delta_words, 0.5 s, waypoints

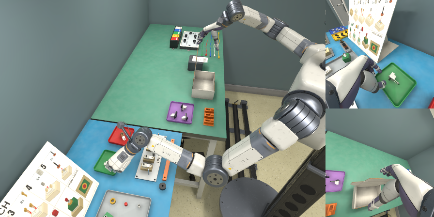R 246 512 1074, 0 100 0, -76 0 66, 96, tips 15 -12 123, 21 106 124, 4 106 125, -13 107 122, -28 104 102. L -225 831 539, -37 88 30, 59 -3 81, 14, tips 15 -26 125, 16 -67 125, 6 -44 74, -10 -40 66, -21 -39 59. Camera 886, 0 67 74, 100 0 0

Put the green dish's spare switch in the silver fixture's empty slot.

R right 0 L left 15 down 12 away 12 cw 1 open 1t500500500i499500500r500500500l500500500
